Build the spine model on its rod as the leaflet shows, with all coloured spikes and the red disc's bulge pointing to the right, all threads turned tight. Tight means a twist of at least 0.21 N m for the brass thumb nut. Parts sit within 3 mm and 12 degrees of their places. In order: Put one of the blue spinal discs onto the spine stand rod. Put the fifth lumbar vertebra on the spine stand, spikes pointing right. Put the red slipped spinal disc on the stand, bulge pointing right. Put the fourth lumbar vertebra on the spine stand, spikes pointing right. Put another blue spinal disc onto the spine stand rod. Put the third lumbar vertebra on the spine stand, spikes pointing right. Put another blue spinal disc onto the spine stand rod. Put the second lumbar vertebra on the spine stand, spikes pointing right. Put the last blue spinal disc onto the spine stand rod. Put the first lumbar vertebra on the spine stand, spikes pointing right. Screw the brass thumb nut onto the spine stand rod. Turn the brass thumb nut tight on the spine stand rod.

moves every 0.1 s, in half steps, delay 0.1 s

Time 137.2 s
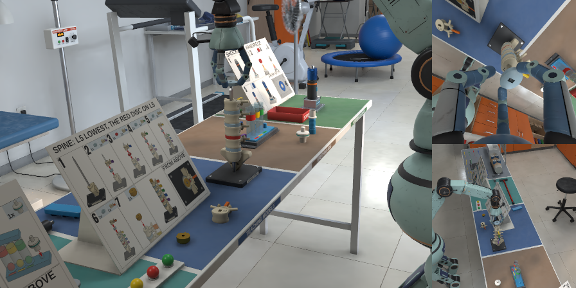C520 R506579598501600502538498593044t500475645i530515646m471513646e575487554

R500540500
R500542500
R500532500
R500520500
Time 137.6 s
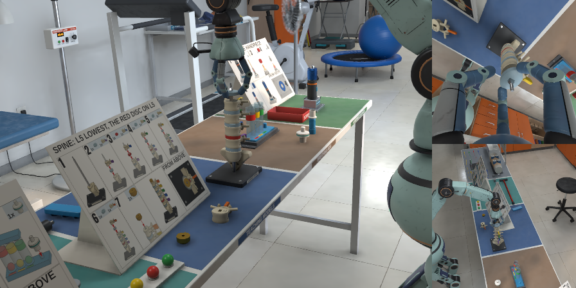C520 R506587598501600502538498593044t500475645i530515646m471513646e573489555

R500510500
hold
hold
hold
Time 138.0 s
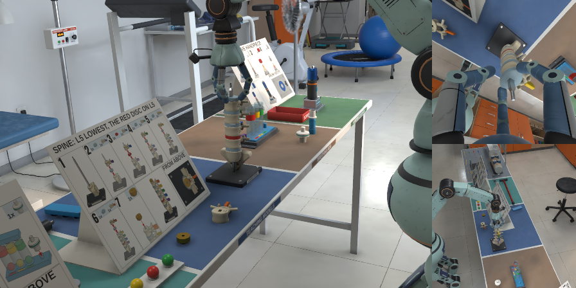C520 R506590598501600502538498593044t500475645i530515646m471513646e572490555

hold
Rt500497500i494499498m506500498
Rt500491501i499502500m500504500
Rt500486501i504505500m495507500
Rt500487502i505505501m494507501
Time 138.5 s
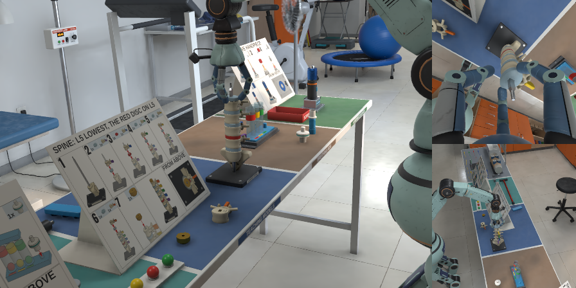C520 R506590598501600502538498593047t500472645i530515646m470514646e572490555

Rt500492501i505505500m495505500
Ri503502500m497502500
hold
hold
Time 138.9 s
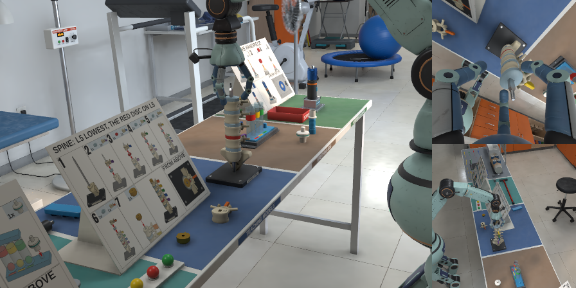C520 R506590598501600502538498593065t500459647i535520646m465520646e572490555

hold
R498488494t500498500i502501500m498501500
R494472487
R491454480
R490450469501500502500t500501500i499500500m501500500
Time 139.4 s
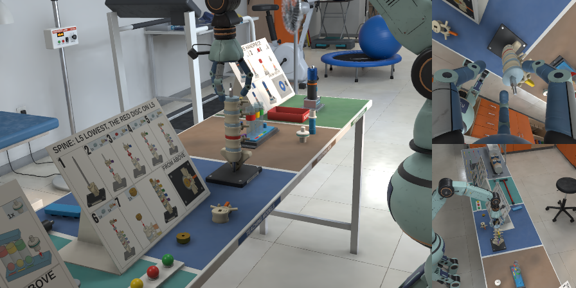C520 R505586596501600502538498593068t500458647i536521646m463521646e573489554

R489470447504500513500t500505499i494497499m506497499
R489500424506500525500t500502500i498499500m502499500
R492526414508498537500t500503500i496497500m504497500
R494544414509498543500t500499501i502500501m499500501
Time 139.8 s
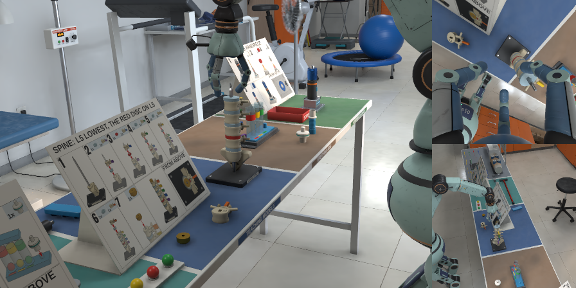C520 R502582583487599505538500593062t500461646i533520646m466520646e579482547

R493558412510498537500t500499500
R492566408508498525500i502501500
R489572407504496513500
R490576409501496502500
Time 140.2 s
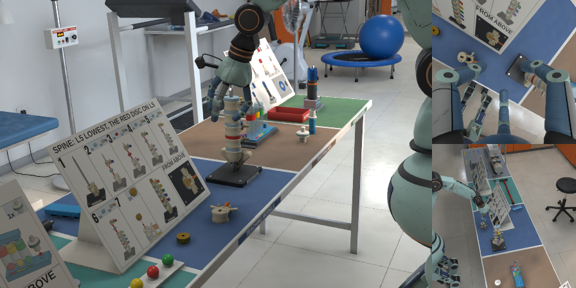C520 R499594564465593512536502593064t500460647i535520647m466520647e585478539

R491580411498496492500
R489582411495498483500
R487584418490498469500
R487588425487498460500
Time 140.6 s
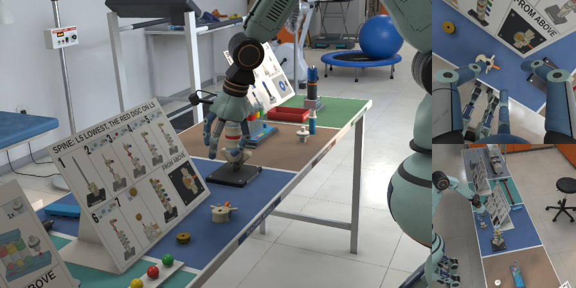C520 R497612544473596509534501594064t500460646i535520646m466520647e572484536

R488596430485498461500
R490596440488498470500
R494578462495498483500
R498552482
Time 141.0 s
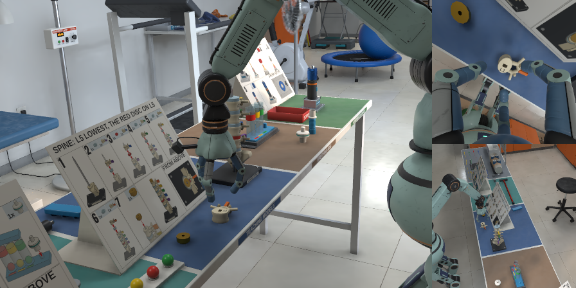C520 R496633530499600501533499595064t500460646i535520646m466520647e552500532

R501526496
R500508500
R500500500498500501500
hold
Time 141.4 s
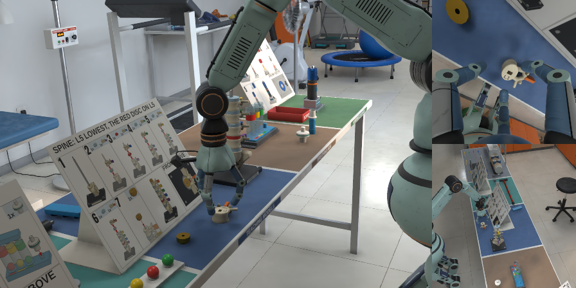C520 R496638528500600500532500595064t500460646i535520646m466520647e548505531

hold
R500512500500498500500
R499524498500496500500
R497532499
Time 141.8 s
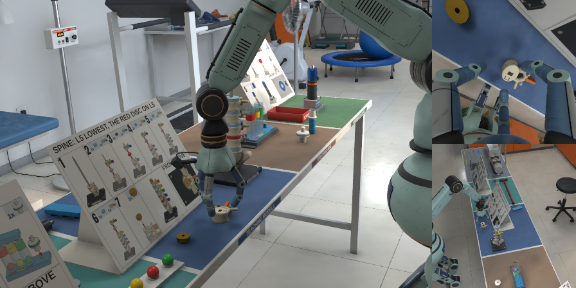C520 R496639528500600500531500595064t500460646i535520646m466520647e548506531

R499532498
R500524500
R500516500t500506500i495497500m506497500
R500510500t500512500i490494500m511494500
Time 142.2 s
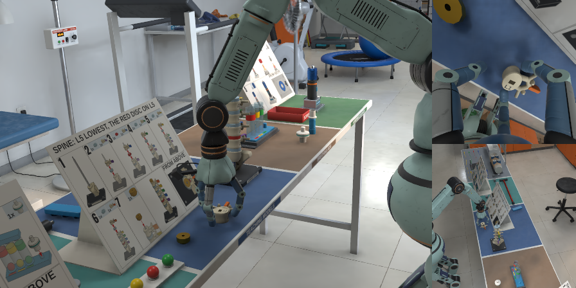C520 R495645528500600500531500595064t500460646i535520646m466520647e545510531

Rt500512500i490494500m511494500
Rt500512500i490494500m511494500
Rt500500499i498500500m503499499
Rt500501499i494498498m507497497
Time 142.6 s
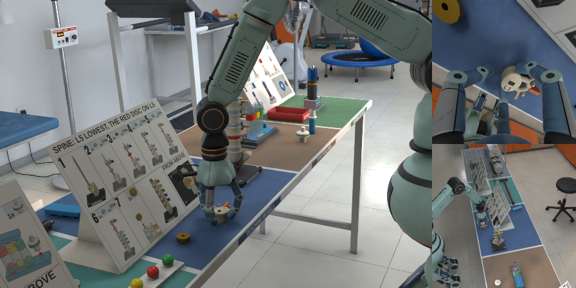C520 R495646528500600500531500595042t500474647i528514647m474514648e544511531

Rt500502498i489496496m511495495
Rt500505498i488495495m512495495
hold
hold
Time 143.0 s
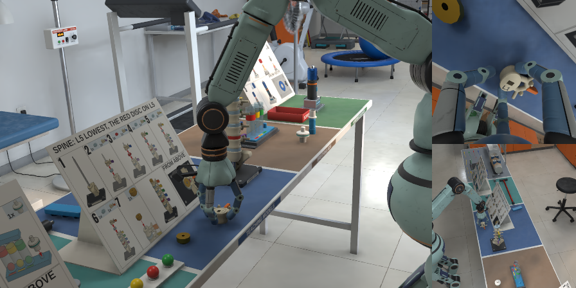C520 R495646528500600500531500595038t500476644i528512646m474511646e544511531

hold
Ri489498497
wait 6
R498496501
R499478503
R502452506
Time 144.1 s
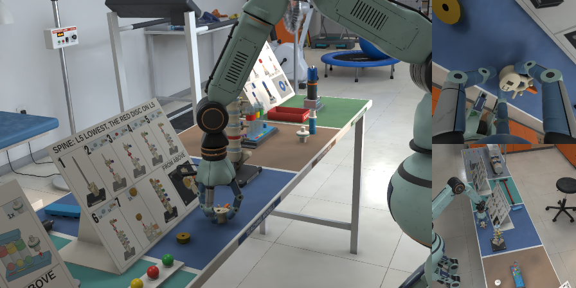C520 R495645528500600500531500595037t500477644i528511646m474510646e544511531

R505418515
R505394528502502499500
R506386540502504499500
R507390550501504497500
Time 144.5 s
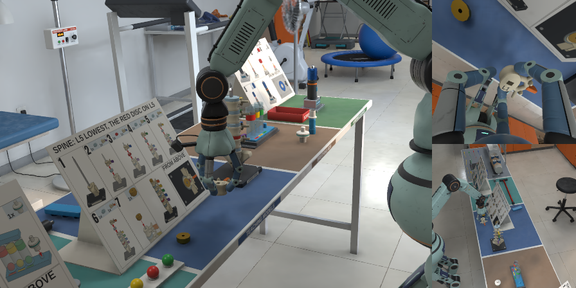C520 R496626533499600501532500595037t500477644i528511646m474510646e553500533

R508392558501504497500
R508394565501504497500
R510398572503506497500
R511406576503506497500
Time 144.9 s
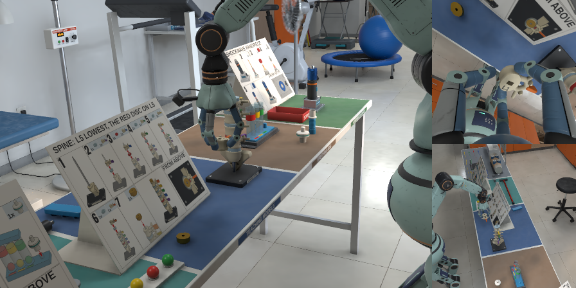C520 R498603546500600501535499594037t500477644i528511646m474510646e566489537

R511406581504504499500
R512410584504504499500
R513416588503506497500
R512422593503506497500
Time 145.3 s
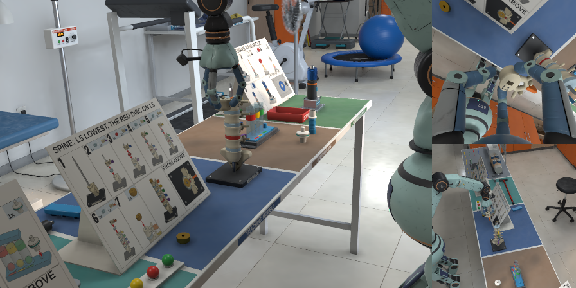C520 R501582564501600503538497592037t500477644i528511646m474510646e575483540

R512430599
R515444602502504499500
R515470608502504499500
R514500603
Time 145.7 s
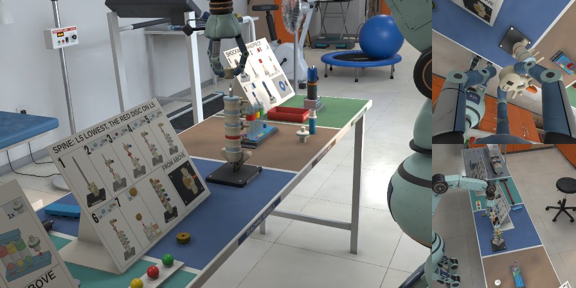C520 R504568586501600504542496591037t500477644i528511646m474510646e579482546

R508526567502502499500
R503538530
R502528508
hold
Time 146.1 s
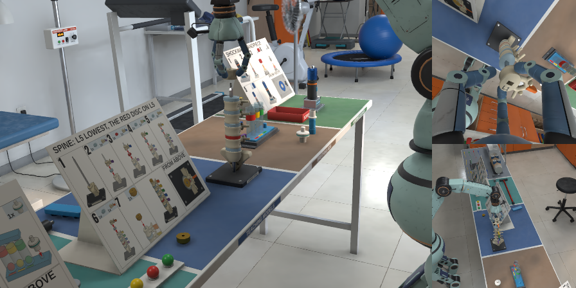C520 R506574599502600504543495590037t500477644i528511646m474510646e576486552

hold
hold
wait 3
R500502500502500499500
R500506500506500498500
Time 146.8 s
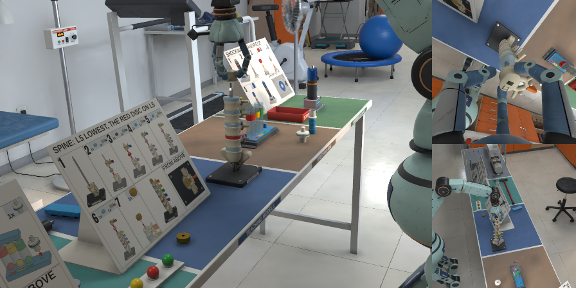C520 R506574599502600505543495590037t500477644i528511646m474510646e576486552

R499508498
hold
R500502500
R501502502
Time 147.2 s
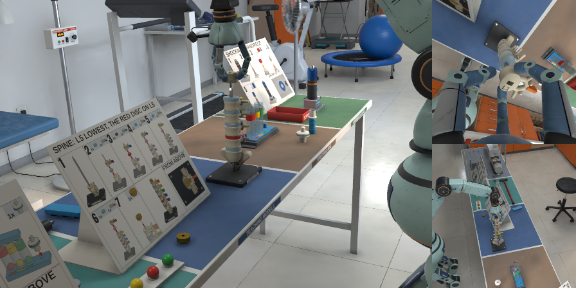C520 R506575598503600507543492590037t500477644i528511646m474510646e576486552

R500504500
R500504500
hold
R500502500
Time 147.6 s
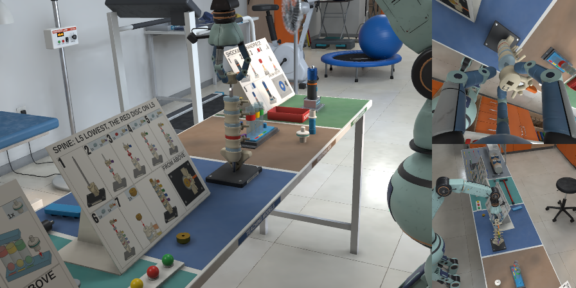C520 R506576598503600507543492590037t500477644i528511646m474510646e575486552

R500502500
R500504500
R500504500
R500504500
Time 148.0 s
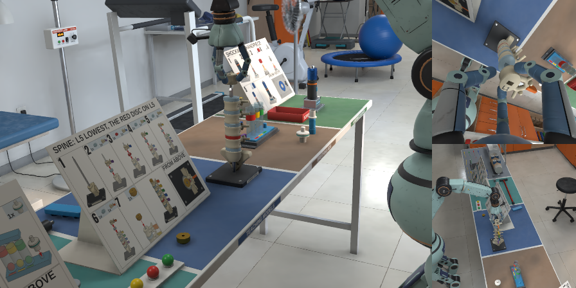C520 R506577598503600507543492590037t500477644i528511646m474510646e575486552

hold
hold
hold
hold
R500514500
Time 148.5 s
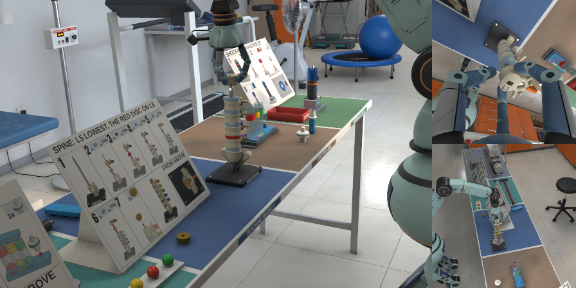C520 R506577598503600507543492590037t500477644i528511646m474510646e575486552

R500528500
R500532500
R500528500
R500522500
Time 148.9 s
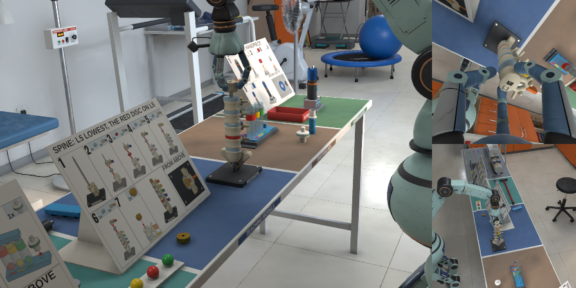C520 R506583598503600507543492590037t500477644i527511646m474510646e574487553

R500516500
R500508500
hold
R500500500
